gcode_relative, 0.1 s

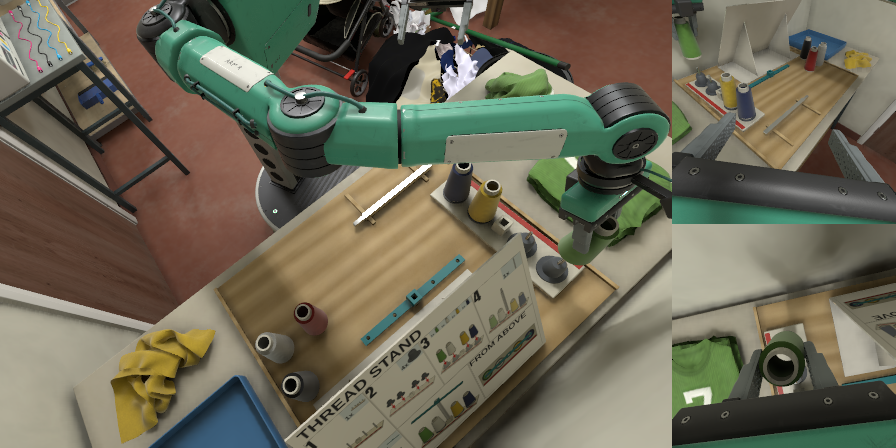R 865 -239 204, 32 -14 -94, -42 -91 0, 46. L 471 41 253, 22 -89 -41, -98 -21 -7, 110. Camera 704 -587 769, -35 30 -89, 86 49 -17

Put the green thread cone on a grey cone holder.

T1 G91 G1 X0.1 Y0.2 Z-15.0 A0.0 B0.0 C0.0 S36.3
T2 G91 G1 X0.0 Y-0.1 Z0.0
